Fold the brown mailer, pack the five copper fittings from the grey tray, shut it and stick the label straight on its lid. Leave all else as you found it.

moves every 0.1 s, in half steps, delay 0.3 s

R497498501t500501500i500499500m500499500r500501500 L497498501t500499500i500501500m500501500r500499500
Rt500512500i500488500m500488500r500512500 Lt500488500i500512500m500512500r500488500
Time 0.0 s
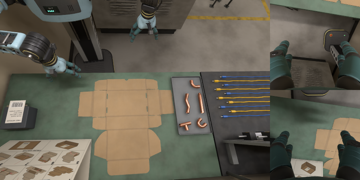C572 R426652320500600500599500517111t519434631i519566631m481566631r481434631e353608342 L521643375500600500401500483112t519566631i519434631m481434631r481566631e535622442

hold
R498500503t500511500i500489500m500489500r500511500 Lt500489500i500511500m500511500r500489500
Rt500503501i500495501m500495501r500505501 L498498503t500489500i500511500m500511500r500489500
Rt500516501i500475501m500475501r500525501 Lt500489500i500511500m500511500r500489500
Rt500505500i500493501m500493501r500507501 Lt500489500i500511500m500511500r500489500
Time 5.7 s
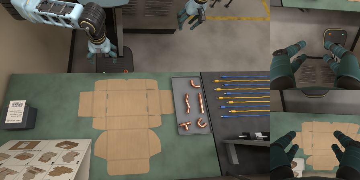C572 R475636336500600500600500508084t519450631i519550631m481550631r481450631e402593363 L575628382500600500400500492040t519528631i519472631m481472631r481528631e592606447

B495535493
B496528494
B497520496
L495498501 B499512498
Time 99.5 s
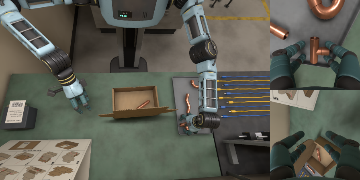C572 R453649283523584450465555576046t519469631i519532631m481531631r481469631e389592366 L586693265500600499524499403043t519530631i519471631m481470631r481530631e587626342

Lt500495500i500506500m500506500r500495500
hold
Lt500495500i500506500r500495500
Lt500495500i500506500m500506500r500495500
Lt500495500i500506500m500506500r500495500
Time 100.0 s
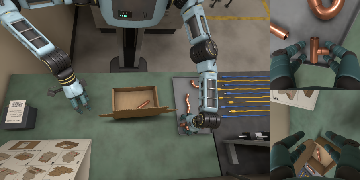C572 R453649283523584450465555576046t519469631i519532631m481531631r481469631e389592366 L586693265500600499524499403039t519528631i519473631m481472631r481528631e587626342

Lt500495500i500506500m500506500r500495500
Lt500495500i500506500m500506500r500495500
Lt500495500i500506500m500506500r500495500
Lt500495500i500506500m500506500r500495500
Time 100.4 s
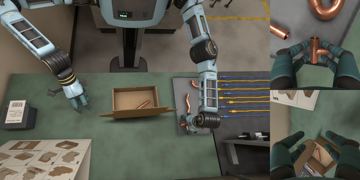C572 R453649283523584450465555576046t519469631i519532631m481531631r481469631e389592366 L586693265500600499524499403026t519522631i519480631m481479631r481522631e587626342

Lt500499500i500501500m500506500r500495500
Lt500498499i500504498m500504498r500497499
L500500504t500494498i500511496m500510496r500492497
Lt500489496i500517493m500515493r500486494
Lt500488495i500518492m500517492r500483493
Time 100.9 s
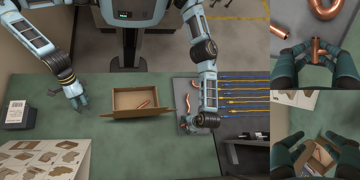C572 R453649283523584450465555576046t519469631i519532631m481531631r481469631e389592366 L586692265500600499524499403018t519518632i519484632m481484632r481518631e587626342

L500498504i500517493m500516493
Lt500489496r500484494
hold
hold
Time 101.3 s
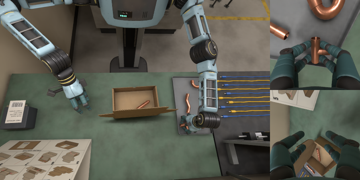C572 R453649283523584450465555576046t519469631i519532631m481531631r481469631e389592366 L586693265500600499524499403015t519517631i519485631m481485631r481517631e587626342

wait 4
L500488504
L499444509
L494398517502500501500
L483390551503502499500
L470410587503506499500
L459442620503508499500
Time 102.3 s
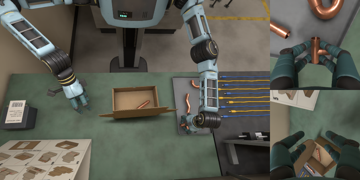C572 R453649283523584450465555576046t519469631i519532631m481531631r481469631e389592366 L586687266500600499524499403015t519517631i519485631m481485631r481517631e592625344

L449460638502510501500
L433470637503510502500e557522560
L415474628505512503500
L390478597505510503500
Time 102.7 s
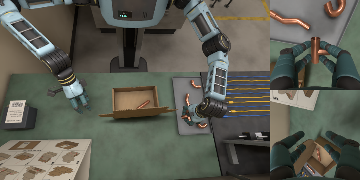C572 R453649283523584450465555576046t519469631i519532631m481531631r481469631e389592366 L580672281501600498521498402015t519517631i519485631m481485631r481517631e609626355

L367484564503508502500e468500469
L351490529504506500500e440484437
L345494501e416480423
L342496486502504501500
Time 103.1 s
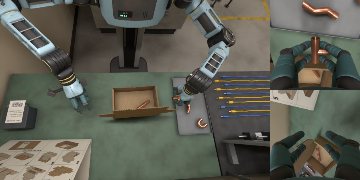C572 R453649283523584450465555576046t519469631i519532631m481531631r481469631e389592366 L567668300500600498515498401015t519517631i519485631m481485631r481517631e613629360

L344496480
L345496478499504502500
L345498478499504502500
L355520473
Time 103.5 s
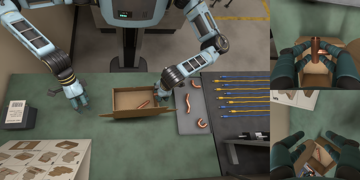C572 R453649283523584450465555576046t519469631i519532631m481531631r481469631e389592366 L540667302501600500512500401015t519517631i519485631m481485631r481517631e599626348

L371550466
L403586460
L438612460496502502500
L468610471
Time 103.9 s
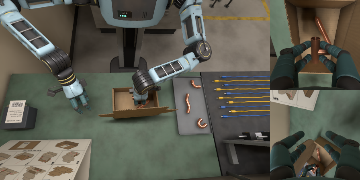C572 R453649283523584450465555576046t519469631i519532631m481531631r481469631e389592366 L512668298501600501510501400015t519517631i519485631m481485631r481517631e575625339

L488590486
L498554496
L502526501
hold
